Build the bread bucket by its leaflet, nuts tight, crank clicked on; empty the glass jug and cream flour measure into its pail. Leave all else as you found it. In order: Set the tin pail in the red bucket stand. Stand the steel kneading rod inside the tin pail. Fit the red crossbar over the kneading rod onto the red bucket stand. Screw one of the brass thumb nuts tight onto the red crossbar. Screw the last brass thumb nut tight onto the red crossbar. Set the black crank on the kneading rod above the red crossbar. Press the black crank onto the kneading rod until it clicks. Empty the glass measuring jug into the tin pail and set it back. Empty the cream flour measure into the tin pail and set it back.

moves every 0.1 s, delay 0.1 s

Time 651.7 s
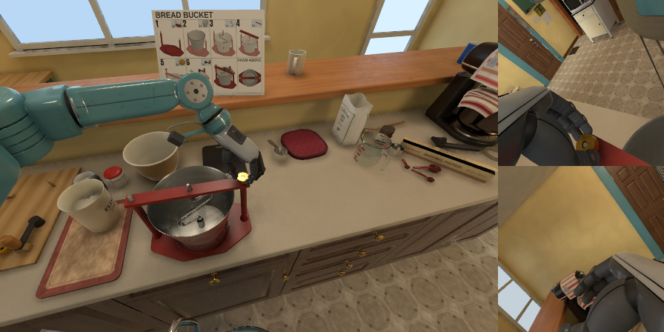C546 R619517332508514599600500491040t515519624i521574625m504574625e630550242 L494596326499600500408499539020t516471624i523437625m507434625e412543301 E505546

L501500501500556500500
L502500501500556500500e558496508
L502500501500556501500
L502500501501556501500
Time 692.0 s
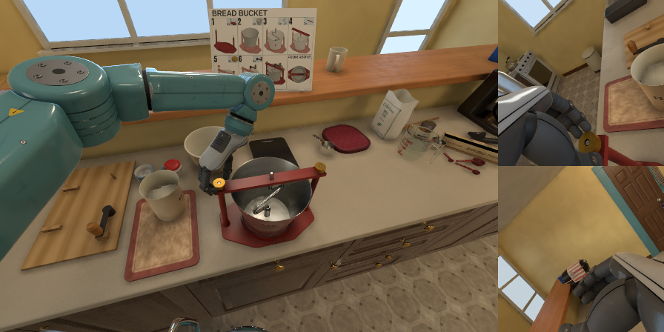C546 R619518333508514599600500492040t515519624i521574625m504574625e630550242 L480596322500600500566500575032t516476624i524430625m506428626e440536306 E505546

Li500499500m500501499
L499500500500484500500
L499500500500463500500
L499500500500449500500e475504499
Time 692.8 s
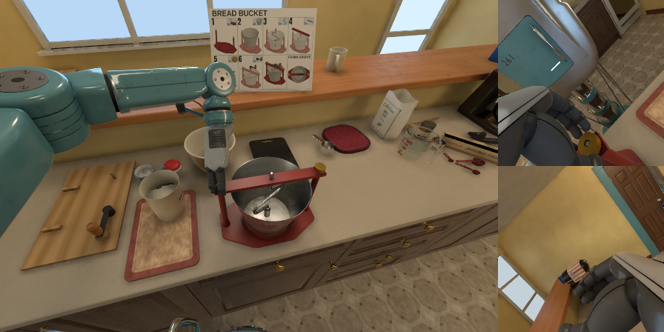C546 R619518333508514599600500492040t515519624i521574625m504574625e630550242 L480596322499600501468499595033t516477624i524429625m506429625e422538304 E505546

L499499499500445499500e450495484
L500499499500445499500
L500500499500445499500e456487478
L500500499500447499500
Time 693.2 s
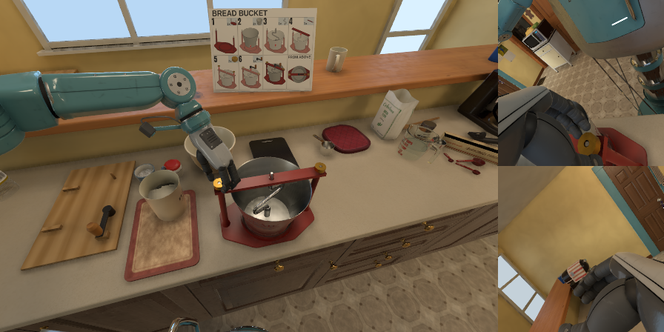C546 R619518333508514599600500492040t515519624i521574625m504574625e630550242 L480596322499600500410499543033t516477624i524429625m506429625e402535297 E505546

L501500499500451499500e474475480
L501500499501456499500
L501499499501464499500e497464488
L501499499500470499500
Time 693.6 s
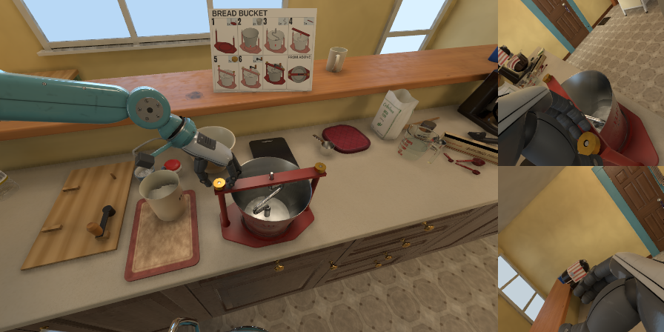C546 R619518333508514599600500492040t515519624i521574625m504574625e630550242 L480596322499600500401499487033t516477624i524429625m506429625e396527291 E505546

L500500499499472500500e509468494
L500500499499472500500e505484497
L501500498500471500500e497504500
L501500500500469500500e493521504
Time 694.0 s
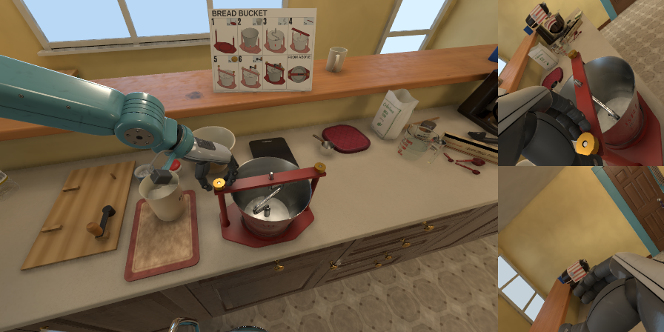C546 R619518333508514599600500492040t515519624i521574625m504574625e630550242 L480596321500600499414499449033t516477624i524429625m506429625e398515289 E505546

L501500502500468500500e494528507
L501499502501461500500e504526512
L501499501501452500500
L501499501501446500500
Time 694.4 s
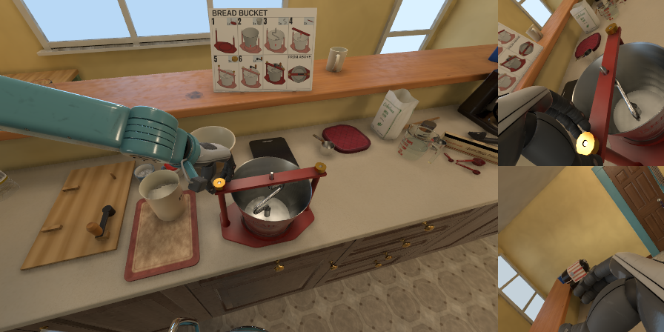C546 R619518332508514599600500492040t515519624i521574625m504574625e630550242 L480596322500600499459499409033t516477624i524429625m506429625e400525294 E505546

L502500501500444500500t499499500i500501500e549499524
L501501501500444500500t499493500i500507500m500506500
L501500501500445501500t500492500i500508500m500508500e552500517
L500501499500460501500t501492498i500504499m500503499
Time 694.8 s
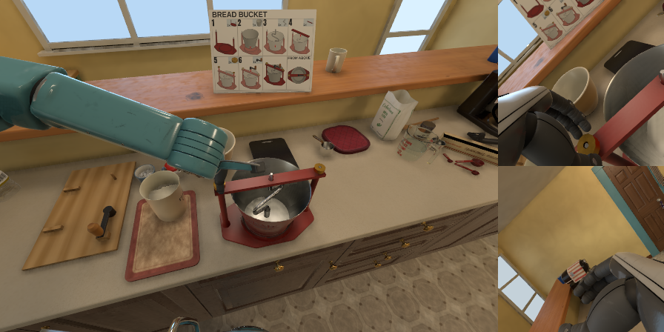C546 R619519333509514599600500491040t515519624i521574625m504574625e630550242 L480596322502600500527499404027t515474624i524432626m506432625e414527301 E505546

L501501499t502485496i499506498m500506498
L500501499500511501500t502478492i499508497m499510495
L499501499500537501500t501486496i499506498m500509497
L498501499499551501500t501485495i499507498m500510496e454496485
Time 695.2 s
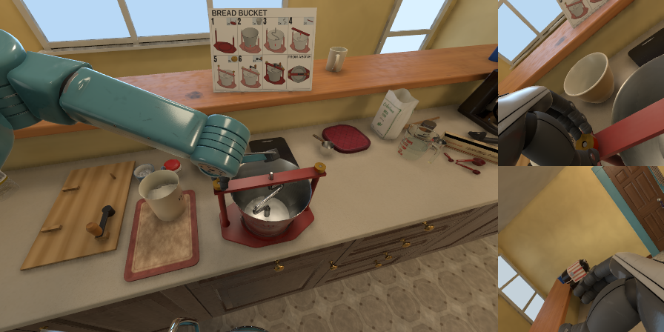C546 R619518332508514599600500492040t515519624i521574625m504574625e630550242 L481596322501600500538500407020t516469623i524435625m506433625e422526303 E505546

L498500499499556500500t500483495i499509498m500511496
L498500499500557500500t500480493i499510497m499512495e450501476
L498501499500556500500t500478492m499513495
L498501499500551500500e471495480
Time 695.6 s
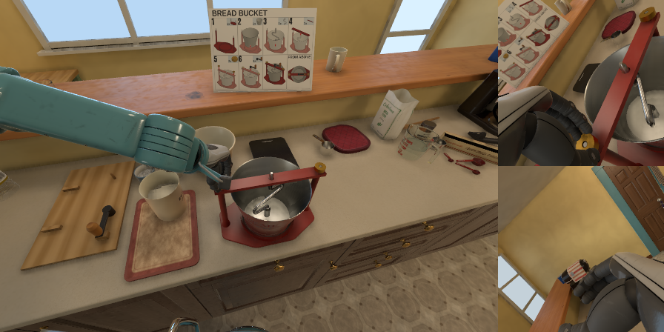C546 R619518332508514599600500492040t515519624i521574625m504574625e630550242 L480596321499600500452499412019t516470623i524436625m506434625e399526293 E505546

L498501500499543499500t500477492i498510497
L498500501499538499500t500478492m500513495e492489491
L499500501500535499500
L499500502500533499500e495512500
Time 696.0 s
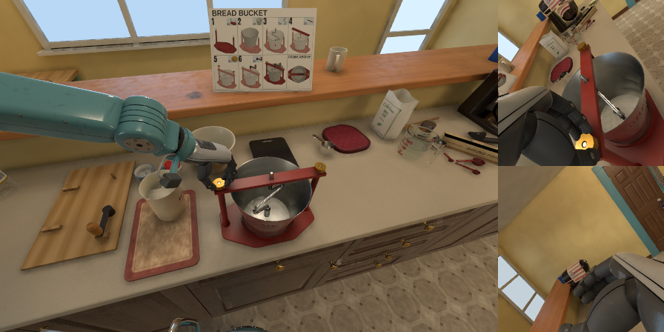C546 R619518332508514599600500492040t515519624i521574625m504574625e630550242 L480596321499600499415499447019t516469623i524436625m506434625e394523289 E505546

L500500502500533499500e495529504
Re500500500 L500500502500535500500e498540507
L500500502500542500500e507540511
L500500503500548499500
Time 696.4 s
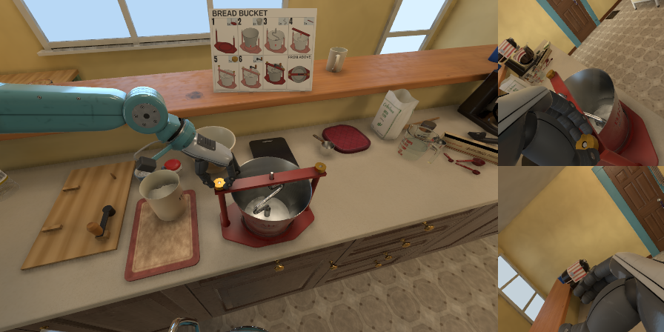C546 R619518333508514599600500492040t515519624i521574625m504574625e630550242 L480596321498600500400498502019t516470624i523436625m506434625e394537292 E505546

L500500503500553499500
L501500503500555499500
L502500502499556499500e547506523
L502500502499556500500
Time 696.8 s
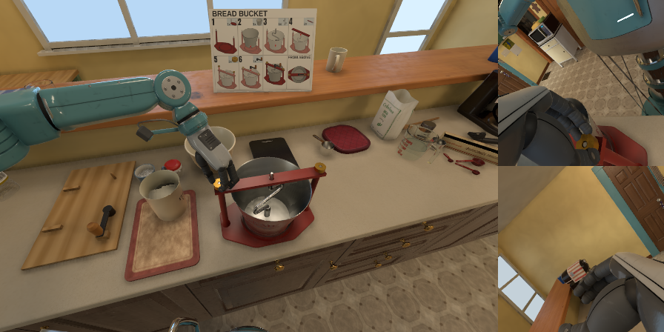C546 R619518333508514599600500491040t515519624i521574625m504574625e630550242 L479596322500600500429500571019t516470624i524436625m506434625e409543300 E505546

L503500502500556500500e553494517
L503500501500556500500t499478492
L503500501500556500500e549492509
L504500500500557500500e544486505
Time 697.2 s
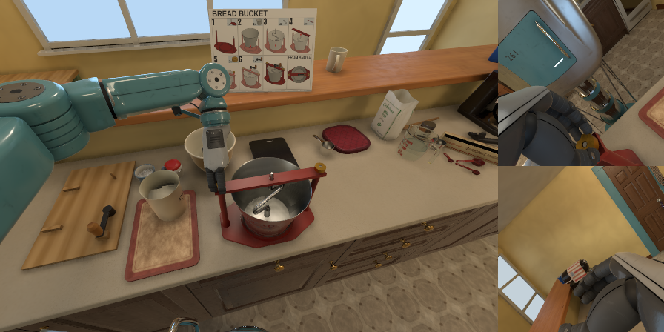C546 R619518333509514599600500491040t515519624i521574625m504574625e630550242 L479596323500600500501500600019t516470624i524437625m506434625e429541306 E505546

L504500500500557500500e537485502
L504499499500553500500e527487500
L503499499499534500500e515491499
L503500499499514500500
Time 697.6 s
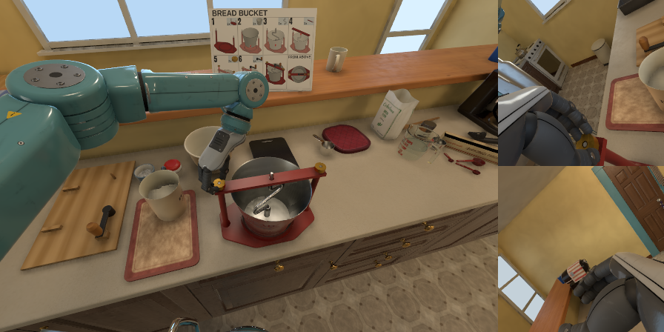C546 R619518333508514599600500491040t515519624i521574625m504574625e630550242 L479596323500600501562500579019t516470624i524436625m506434625e438537306 E505546

hold
Lt498478492
hold
L502499498t499488497i499505499m500507498
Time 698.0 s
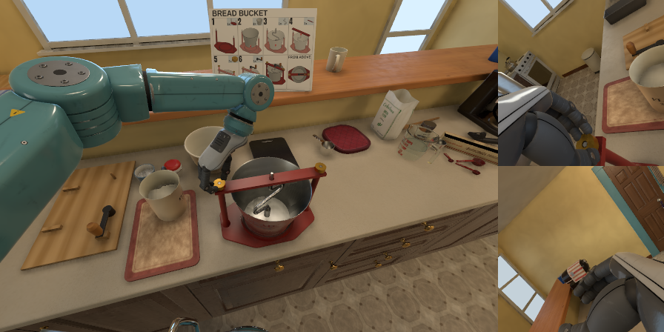C546 R619518333508514599600500492040t515519624i521574625m504574625e630550242 L480596323499600500566500575019t516470624i524436625m506434625e440536306 E505546

Lt501500500i500501500m500501500
Lt500501500i500499500m500499500
Lt500501500i500498500m500498500
L502499499t500501500i500498500m500498500
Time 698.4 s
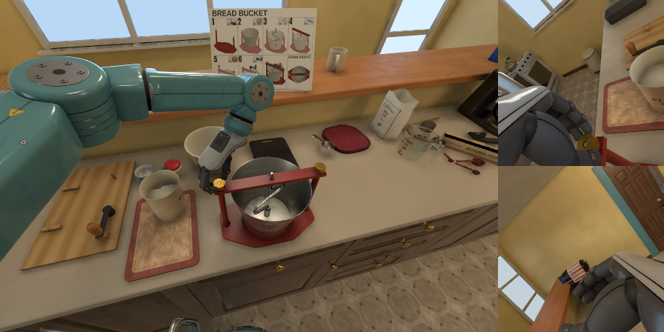C546 R619518333508514599600500492040t515519624i521574625m504574625e630550242 L480596323500600500566500575024t517472624i524435625m506432625e440536306 E505546

Lt499502500i500497500m500497500
Lt499503500i500497500
Lt499503499m500500499
hold
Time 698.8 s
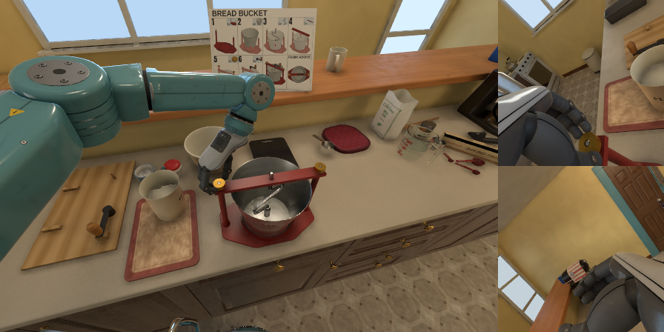C546 R619518333508514599600500492040t515519624i521574625m504574625e630550242 L480596323500600500566500575029t516474624i524432625m506430625e440536306 E505546

Lt499502500i500499500m500500501
L500500500500487500500i500499500m500499501
L500500500500465500500i500499500
L499501500500449500500i500499500e475505499
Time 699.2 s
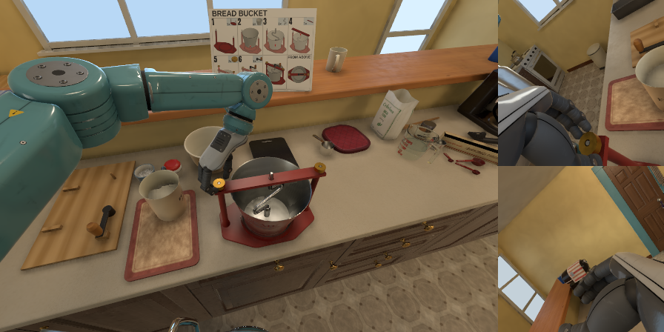C546 R619518333508514599600500492040t515519624i521574625m504574625e630550242 L480596323500600500555500583032t515477624i524430625m506430626e439536306 E505546

L498501500500444500500
L499500499500443500500e458501495
L500500499500442500500
L500499499500442499500e448497487
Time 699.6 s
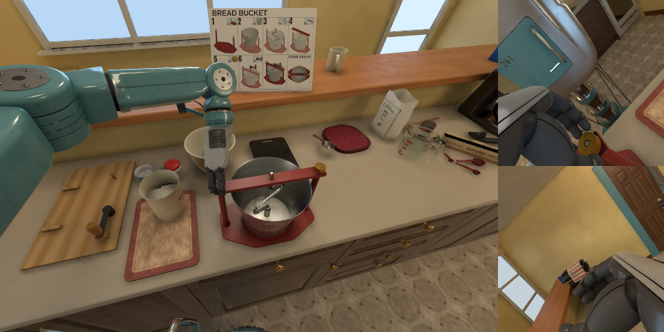C546 R619518332508514599600500492040t515519624i521574625m504574625e630550242 L480596322499600501469499595032t515477624i524430625m506429626e422537304 E505546

L499499499500442499500
L499500499500442499500e449492479
L500500498500442499500
L501499498500445499500e463481476
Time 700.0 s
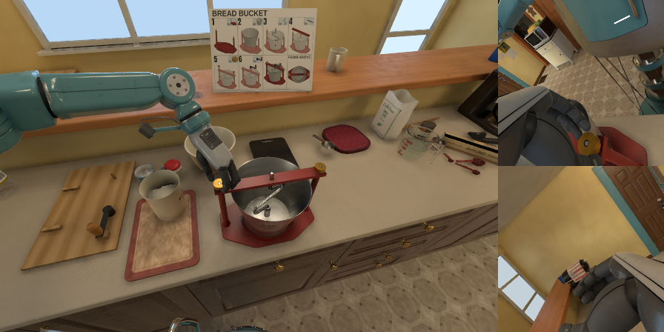C546 R619518333508514599600500492040t515519624i521574625m504574625e630550242 L480596322498600500409499540032t515477624i524429625m506429625e402534296 E505546

L501499499501449499500
L501500499501454499500e490461484
L501500499500462499500
L501499499500470499500
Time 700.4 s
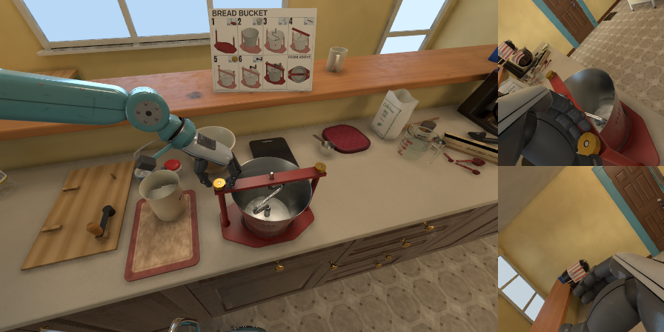C546 R619518333508514599600500492040t515519624i521574625m504574625e630550242 L480596322499600500403499476032t515477624i524429625m506429625e397520290 E505546

L500500499500474500500e510472495
L500500499499475500500e505489498
L501500498499471500500e496511502
L501500500500464500500e493529507
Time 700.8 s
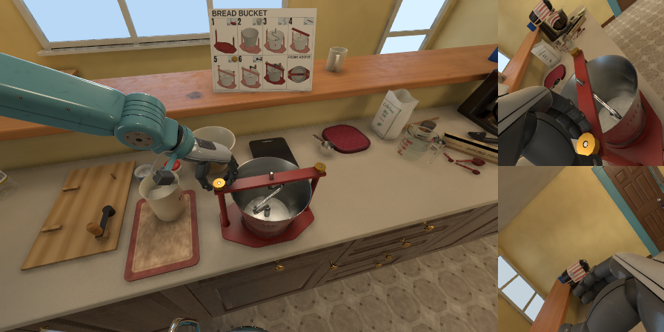C546 R619518333508514599600500492040t515519624i521574625m504574625e630550242 L480596321499600499416499446032t515477624i524429625m506429625e399513289 E505546

L501499502501458499500
L501499502501451499500
L502499501501446500500t500499500i500501500m500502500
L502500501501443500500t500494500i500507500m500508500e548498523
